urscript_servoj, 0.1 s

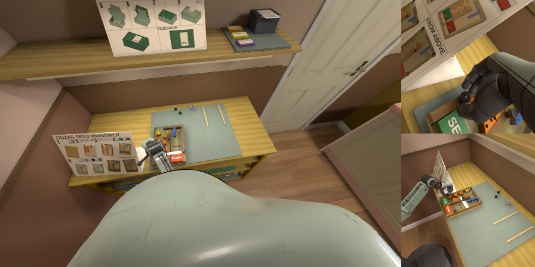R joints -13 0 111 5 -74 -8, 552 144 77, 1 0 -100, 93 36 1, 33, tips 19 30 149, 31 82 150, 8 82 150, -13 48 80. Torso joints 749. Base. Head -20 57. Camera 96 -24 876, 52 -19 -84, -34 -94 0
servoj([-0.2197, 0.0062, 1.9383, 0.0927, -1.2981, -0.1420])
rq_move(181)
set_thumb([0.019, 0.030, 0.149])
set_index([0.031, 0.082, 0.150])
set_middle([0.008, 0.082, 0.150])
set_ring([-0.013, 0.048, 0.080])
set_torso([0.749])
set_base([0.000, 0.000, 0.0000])
set_head([-0.3502, 0.9898])

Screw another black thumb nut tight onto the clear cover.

servoj([-0.2205, 0.0066, 1.9377, 0.0911, -1.2981, -0.1390])
rq_move(195)
set_thumb([0.020, 0.034, 0.149])
set_index([0.031, 0.078, 0.150])
set_middle([0.008, 0.078, 0.150])
set_base([0.000, 0.000, -0.0001])
